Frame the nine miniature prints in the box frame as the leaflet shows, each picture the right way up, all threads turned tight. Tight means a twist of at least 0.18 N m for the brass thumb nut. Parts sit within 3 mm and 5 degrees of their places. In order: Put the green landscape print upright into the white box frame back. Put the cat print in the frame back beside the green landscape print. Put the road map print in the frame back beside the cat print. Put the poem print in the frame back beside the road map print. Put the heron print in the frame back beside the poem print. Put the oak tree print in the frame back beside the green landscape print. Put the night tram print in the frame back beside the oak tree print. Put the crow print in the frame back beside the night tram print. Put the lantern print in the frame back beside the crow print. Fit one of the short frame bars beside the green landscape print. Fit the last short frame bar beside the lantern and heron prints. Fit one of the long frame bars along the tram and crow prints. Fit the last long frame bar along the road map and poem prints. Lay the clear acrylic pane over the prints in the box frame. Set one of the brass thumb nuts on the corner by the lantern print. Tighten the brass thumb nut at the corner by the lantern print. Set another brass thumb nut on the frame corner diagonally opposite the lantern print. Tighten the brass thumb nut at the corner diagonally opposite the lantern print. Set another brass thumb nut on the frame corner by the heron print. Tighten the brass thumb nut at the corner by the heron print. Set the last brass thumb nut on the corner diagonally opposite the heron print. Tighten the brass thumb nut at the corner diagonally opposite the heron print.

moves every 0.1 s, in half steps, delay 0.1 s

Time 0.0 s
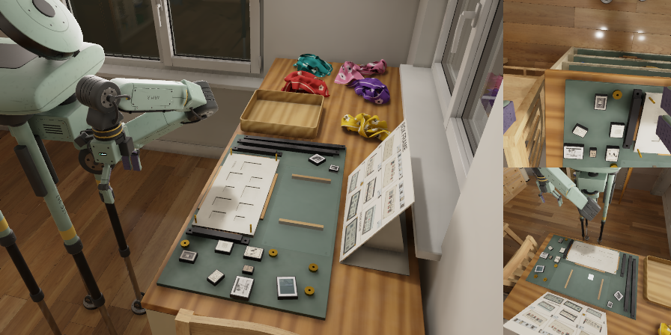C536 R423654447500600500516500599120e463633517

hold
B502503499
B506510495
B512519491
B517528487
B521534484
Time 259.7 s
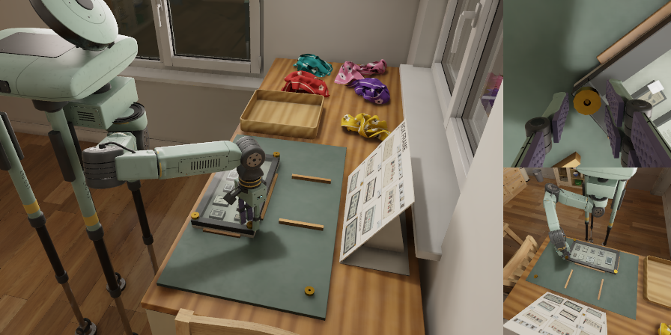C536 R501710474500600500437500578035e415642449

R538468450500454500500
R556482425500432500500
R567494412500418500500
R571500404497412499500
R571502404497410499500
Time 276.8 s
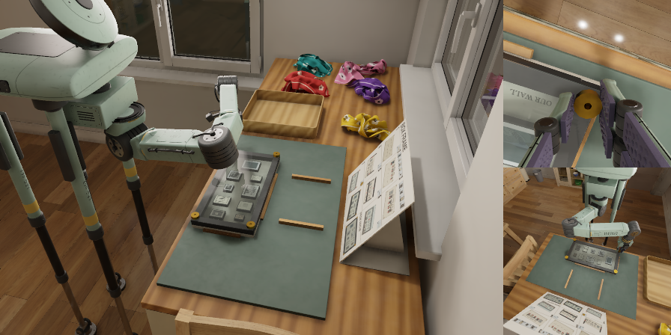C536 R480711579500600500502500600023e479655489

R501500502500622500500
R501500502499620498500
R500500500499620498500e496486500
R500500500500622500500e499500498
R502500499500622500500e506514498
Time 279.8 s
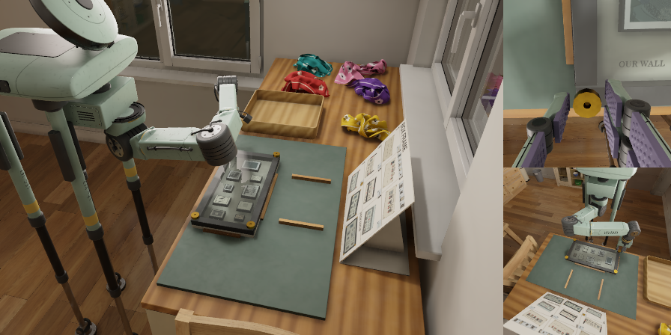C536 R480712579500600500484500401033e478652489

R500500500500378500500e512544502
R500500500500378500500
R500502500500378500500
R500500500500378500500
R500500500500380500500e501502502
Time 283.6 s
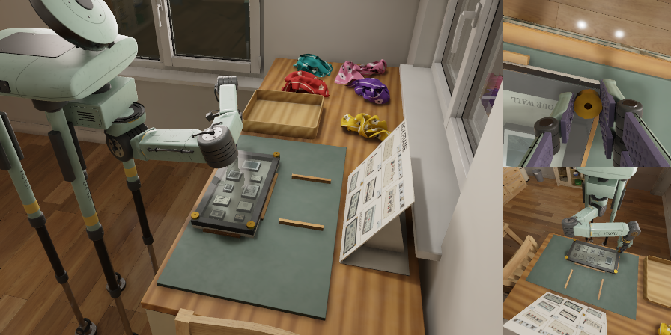C536 R480712579500600500512500599023e478653489

R501500502500622500500
R501500502500622500500e495484498
R501500502500622500500
R501500502500620500500e502504499
R501500502500620500500e500500500
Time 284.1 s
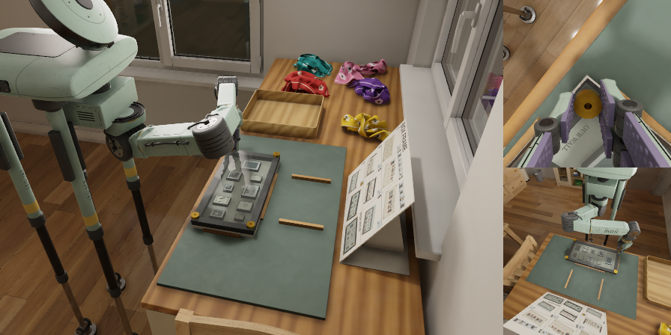C536 R480712579500600500594500535023e476645489

R502500499500622500500e502506499
R502500499500620500500e500500500
R502500499500620500500e498496501
R502500499500624500500e499498503
R500500500500622500500e496492502
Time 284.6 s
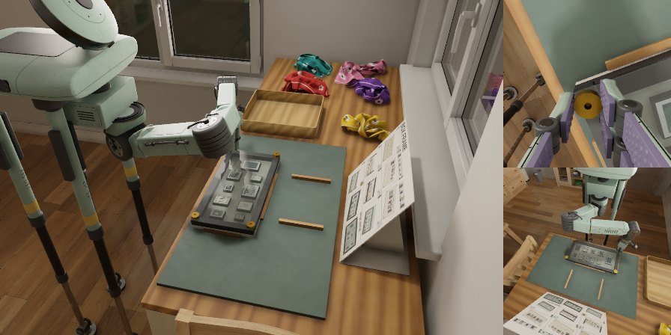C536 R480712579500600500575500434023e476646489

R500500500500622500500e502506499
R500500500500622500500e500498500
R499500498500620500500e504512500
R499500498500622500500
R499500498500622500500e498494501
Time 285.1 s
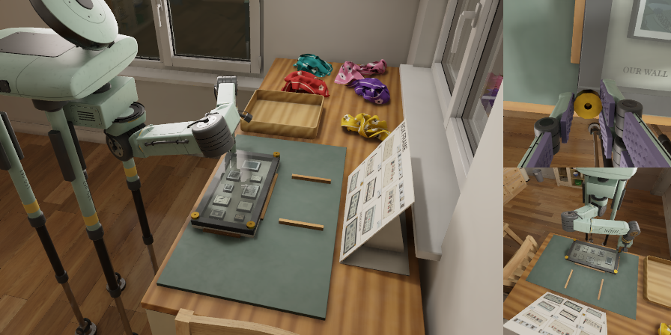C536 R480712579500600500476500403023e476646489

R499500498500618500500e500500500
R499500498501602502500
R499500498501578502510
R497500499500546500509
R498500501
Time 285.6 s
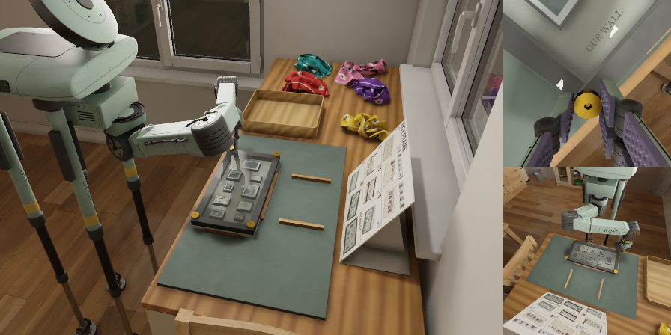C536 R480712579500600500408500461025e475643489

hold
R502500499500492500500
R500500500500452500500e509524501
R500500500500408500500
R500500500500382500500
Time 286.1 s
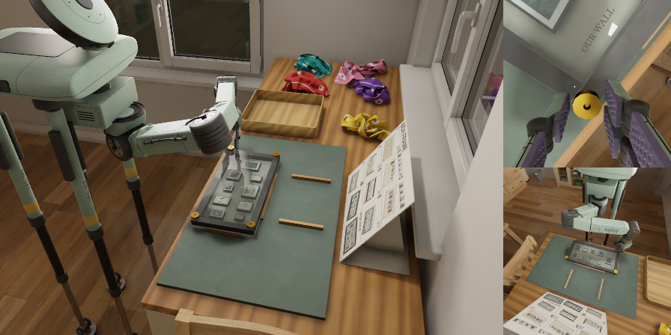C536 R480712579501600500410501457032e475644489

R500500500500380500500e515546500
R500500500498378501500
R501500502500378500500
R500500500500378500500
R500500500500380500500e510538504
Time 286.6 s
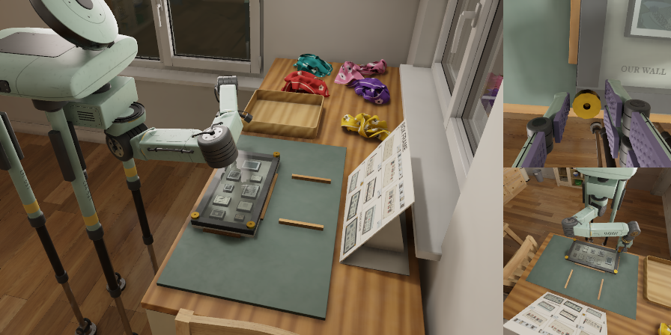C536 R480712579500600500495500400032e479655489

R500500500500378500500
R500500500500378500500
R500500500499378498500
R500500500500380500500e502502504
R500502500500380500500
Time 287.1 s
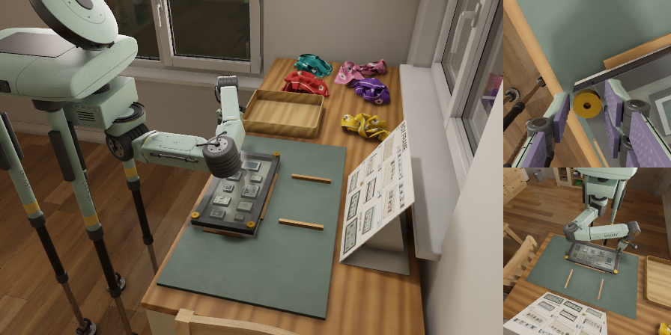C536 R480712579500600500586500449032e481664490

R500500500500378500500
R500500500500378500500e499496498
R500500500500378500500e497484497
R500500500500378500500
R500500500500378500500e501502502
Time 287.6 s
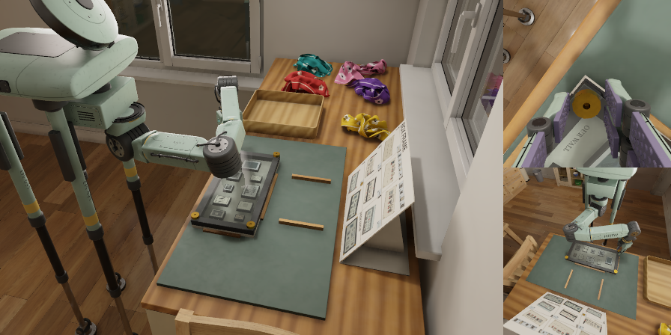C536 R480712579500600500586500551032e481663490

R500500500500380500500e498494496
R499500498500376500500
R500500500500378500500e499498498
R500500500500378500500e498492501
R500500500500378500500
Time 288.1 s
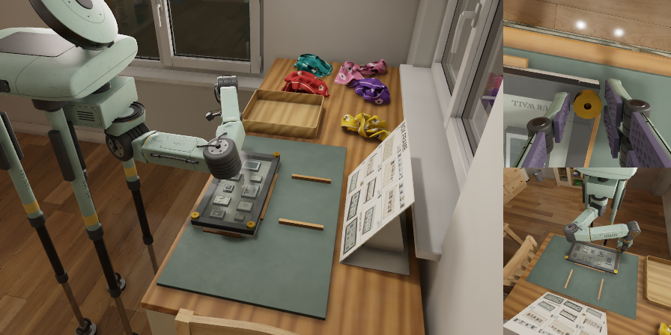C536 R480712579500600500495500600032e481664490

R500500500500382500500e501502502
R500500500500400500500e497486499
R500500500500422500485
R500500500500454500500
hold
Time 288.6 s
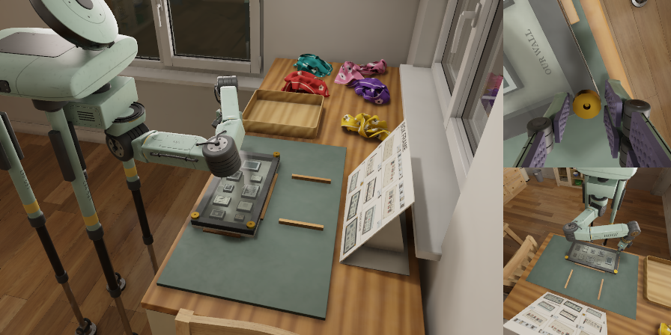C536 R480712579500600500416500555032e481663490

hold
hold
hold
hold
R500500500500500500490
hold
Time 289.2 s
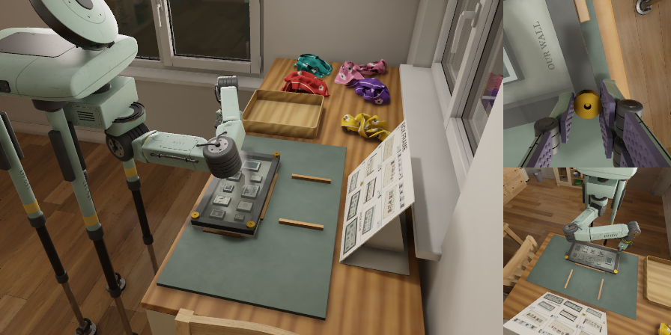C536 R480712579500600500413500549024e481663490

hold
hold
hold
R498500501500548500500
R498500501500596500500
R498500501500620500500
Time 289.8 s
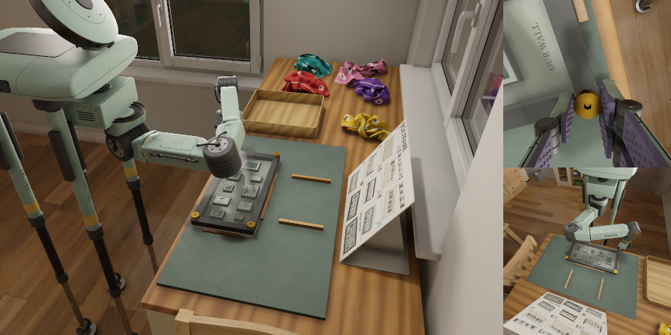C536 R480712579500600500418500558023e481663490

R500500500500620500500
R500500500500622500500
R500500500500624500500
R500500500500620500500
R500500500500622500500
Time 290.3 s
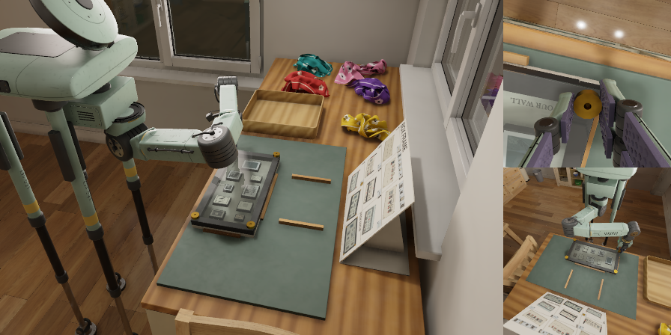C536 R480712579500600500512500599023e479653489

R500500500500620500500
R500500500500624500500e493478503
R500500500500622500500e496488502
R500500500500622500500e501500502
R500500500500620500500e501502502
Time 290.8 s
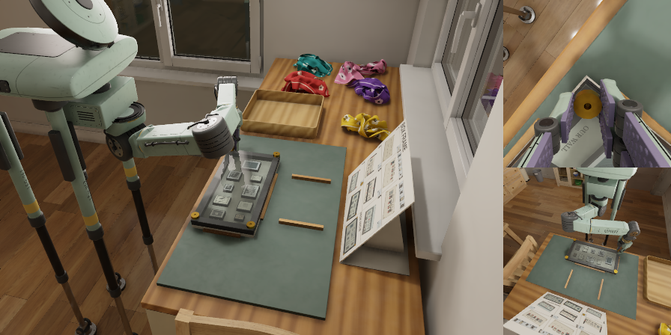C536 R480712579500600500594500535023e476646489

R500500500500622500500e503508501
R500500500500620500500e501502502
R500500500500622500500e498494501
R500500500500622500500e500500500
R500500500500620500500e498494501
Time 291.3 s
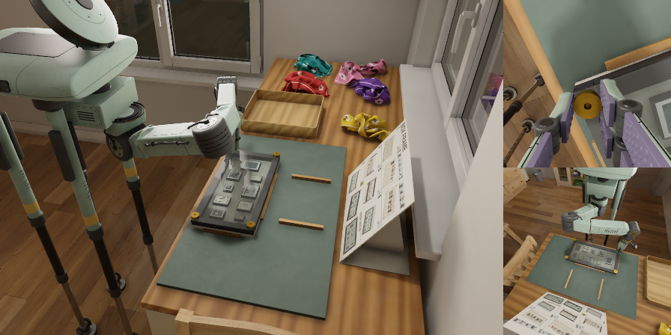C536 R480712579500600500575500434023e476646489

R500500500500622500500e502506499
R500500500500624500500e499494503
R500500500500624500500e502504499
R499500498500620500500e499498498
R499500498501622502500
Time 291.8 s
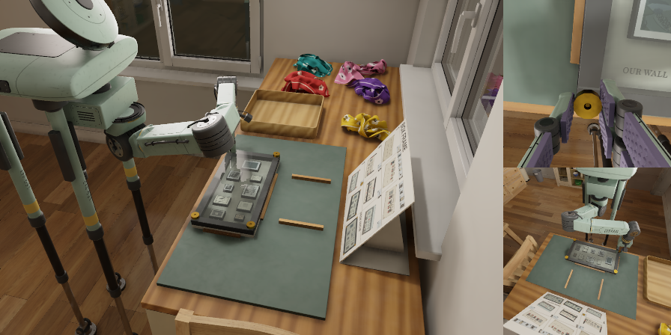C536 R480712579501600500477500403023e476646489

R500500500501618502500e497494499
R500500500500602500500e502504499
R500500500500578500510
R500500500500544500509
hold
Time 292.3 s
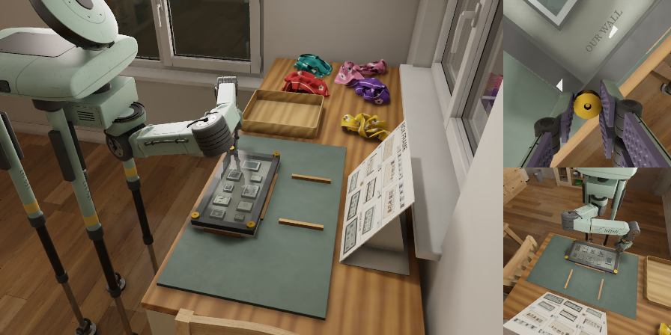C536 R480712579500600500408500461024e476644489

R500500500
R500500500500492500500
R498500501500452500500
R498500501500408500500
R500500500500382500500e516548498
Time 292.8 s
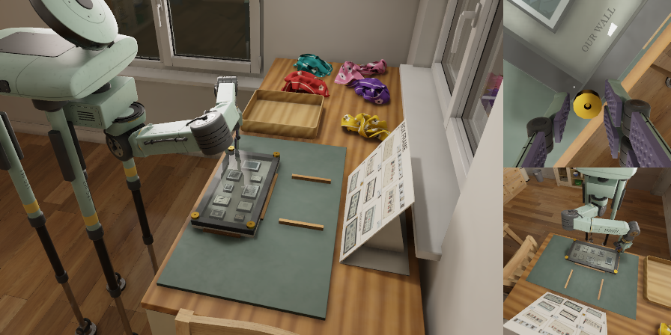C536 R480712579500600500410500457032e476644489

R502500499500380500500
R500500500500380500500
R500500500500380500500
R500500500500380500500e512542502
R500500500500378500500
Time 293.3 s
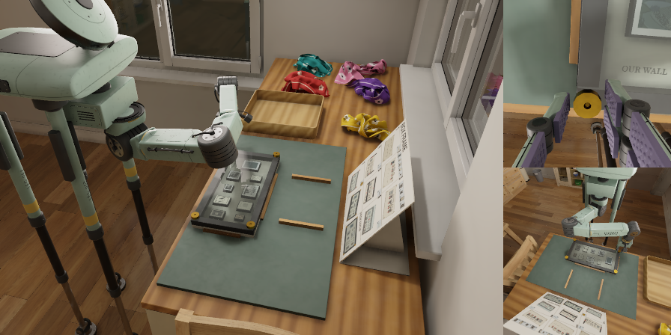C536 R480712579500600500494500400032e479655489

R500500500499378498500
R500500500499380498500
R500500500500380500500
R500502500500380500500e501504502
R500502500500380500500
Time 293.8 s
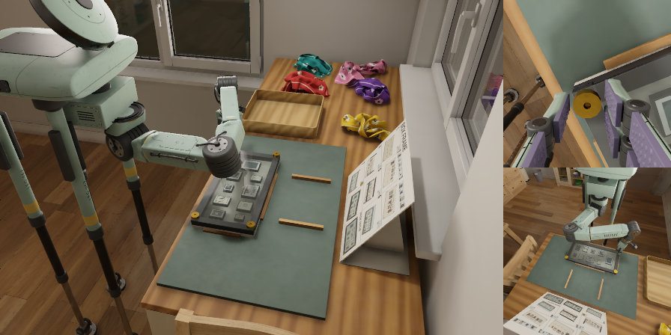C536 R480712579500600500586500449032e481664490

R500500500500378500500
R500500500500378500500e499498498
R500500500500378500500e497486499
R499498498500378500500
R500500500500378500500e500502500
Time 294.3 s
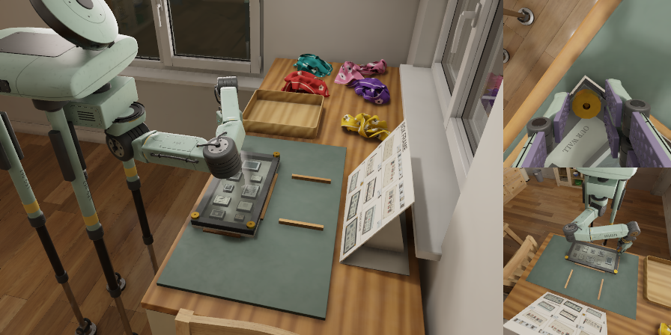C536 R480712579500600500586500551032e481663490

R500502500500378500500e498490501
R500500500500378500500
R500498500500380500500e502504504
R500500500500378500500e499496498
R500500500500380500500
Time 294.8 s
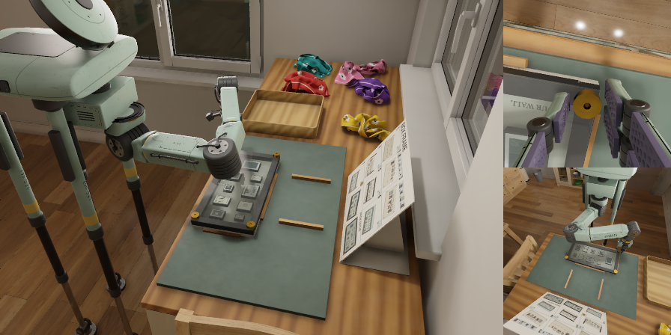C536 R480712579500600500494500600032e481664490

R500500500500382500500e503510501
R500502500500398500500e497488499
R500500500500424500485
R500498500500456500500
R501500502500484500500
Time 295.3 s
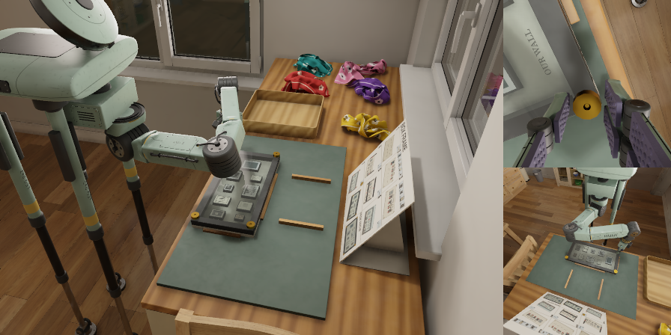C536 R480712579500600500416500555032e481663490

hold
hold
hold
hold
R500500500500500500490
hold
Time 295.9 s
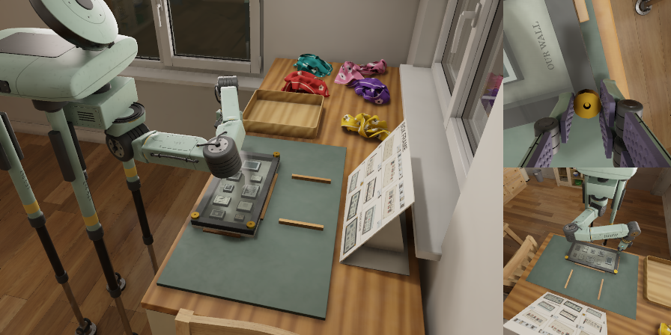C536 R480712579500600500413500549024e481664490

hold
hold
hold
R500500500500548500500
R500500500500596500500
R500500500500620500500
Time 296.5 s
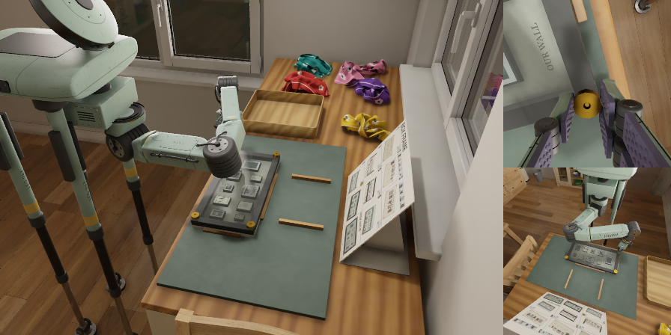C536 R480712579500600500419500558023e481663490

R500500500500620500500
R500500500500624500500
R500500500500622500500
R500500500500624500500
R500500500500620500500
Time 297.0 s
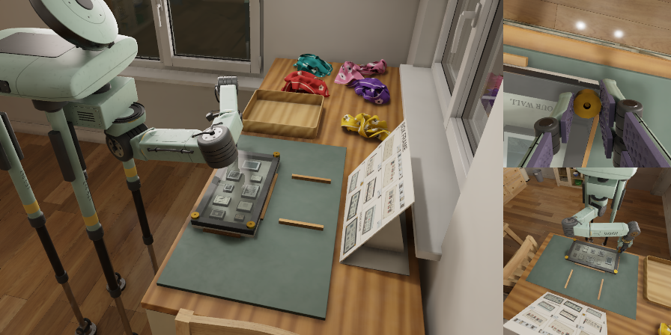C536 R480712579500600500514500599023e478653489

R500500500500624500500
R500500500500624500500e494482502
R500500500500624500500
R500500500498622501500e503502501
R500500500498624501500e501498502
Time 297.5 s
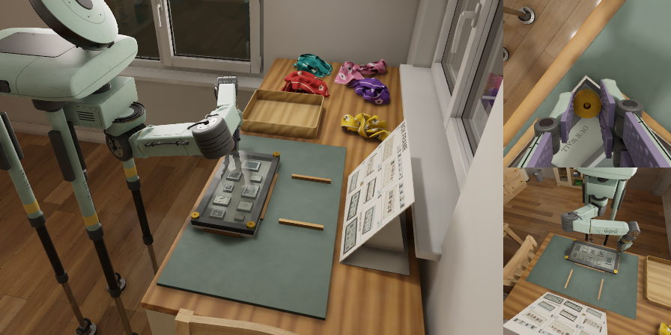C536 R480712579500600501594500534023e476646489

R500500500500622500500e503508501
R500500500500624500500e500500500
R500500500500624500500e500498500
R500500500500622500500e500500500
R500500500500622500500
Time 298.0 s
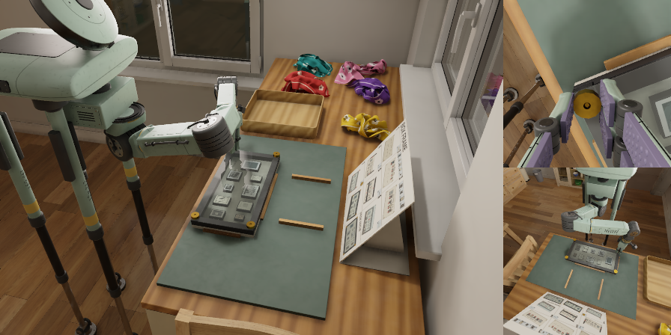C536 R480712579500600500574500432023e476646489

R500500500500610500500e502504499
R500500500500588500500e506514498
R500500500500554500500
R500500500500524500500
hold
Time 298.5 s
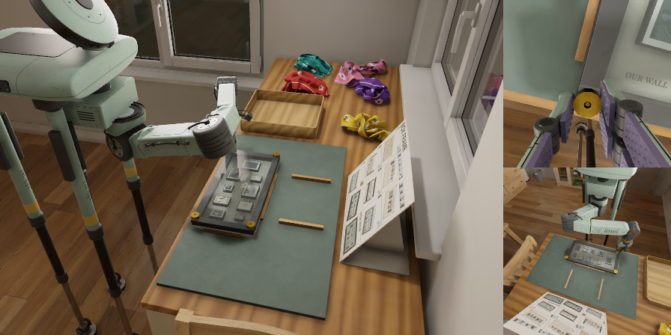C536 R480712579500600500500500400024e476646489

hold
R502500499500536500500
R502500499500570500500e499496503
R501500497500586500500e502508499
R499500498500586500500
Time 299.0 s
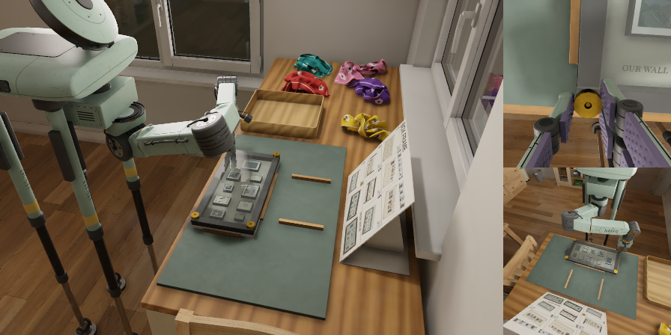C536 R480712579500600500475500403024e476645489

R499500498500586500500e493480503
R498500501498586501500e503502501
R498500501501588502500e503508501
R499500498500580500500
R499500498500552500500
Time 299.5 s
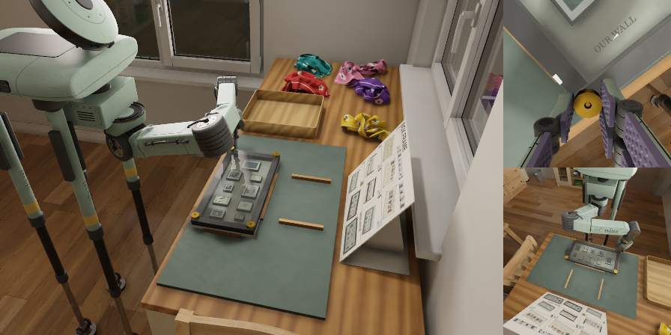C536 R480712579500600500415500448024e476645489

hold
hold
R498500501
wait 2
R498500501500500500511
hold
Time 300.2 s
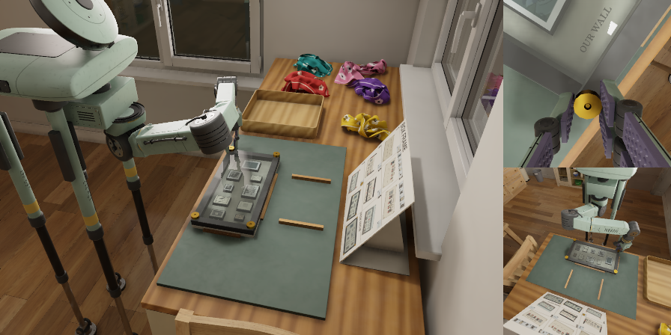C536 R480712579501600500405501468023e475643489

hold
hold
hold
hold
R500490500
R500472500
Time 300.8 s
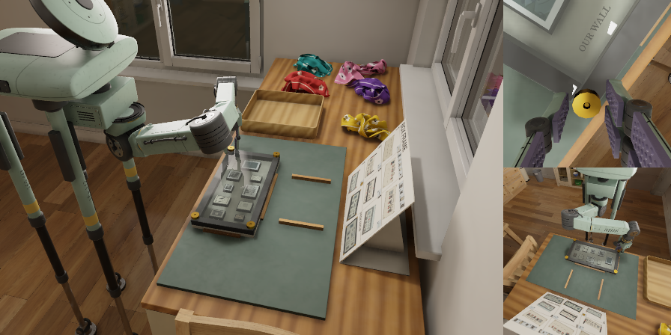C536 R480712579501600500405501468034e475643489

R498444501500500500503
R493420503e487474501
R478406505500500500517e485466506
R456404509e483458511
R443406513498500501523e483452516
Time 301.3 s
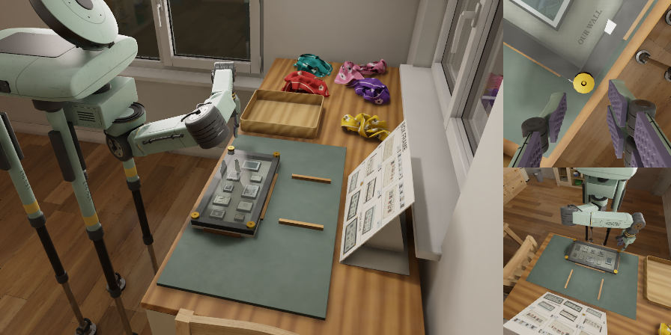C536 R478697580501600500405501468042e472637489

R438414517e484454519
R445428514499500503513
R459446510
R474468506
hold
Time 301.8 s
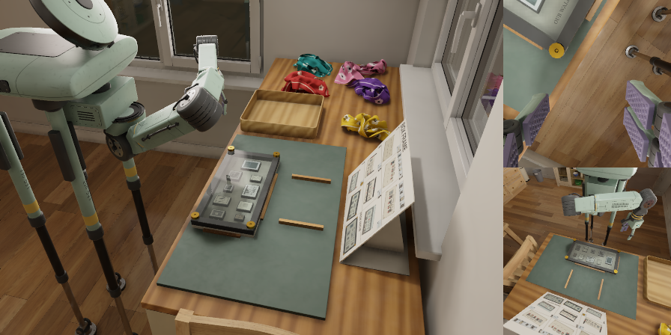C536 R464676583500600500405500468070e468626493

R498498501
hold
hold
hold
hold
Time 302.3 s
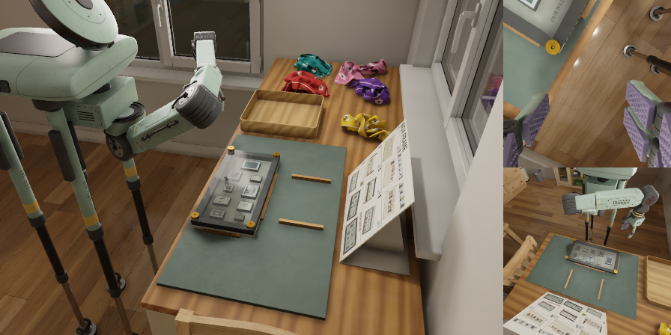C536 R463675583500600500405500468070e467625494

hold
hold
hold
hold
hold
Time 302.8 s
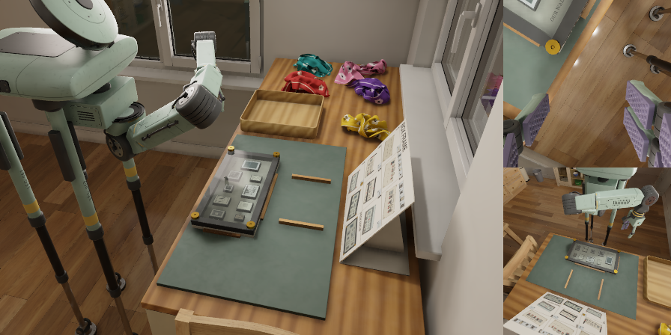C536 R463675583500600500405500468070e467625494

done
